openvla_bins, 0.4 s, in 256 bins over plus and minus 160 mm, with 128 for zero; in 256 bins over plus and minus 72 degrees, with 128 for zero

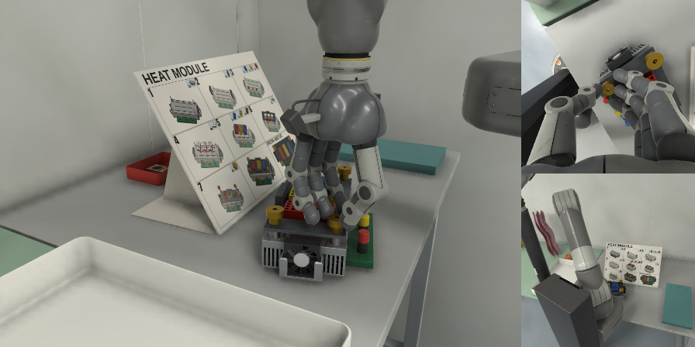R 106 48 604, 1 94 35, -61 -28 74, 19, tips 0 -21 176, 30 17 178, 0 21 179, -30 17 178. Base. Camera 361, 0 -94 -35

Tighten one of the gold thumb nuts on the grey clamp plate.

128 128 128 128 208 158 7 128 128 128 128 128 128 128 126 127 128 128 128 128 128 128
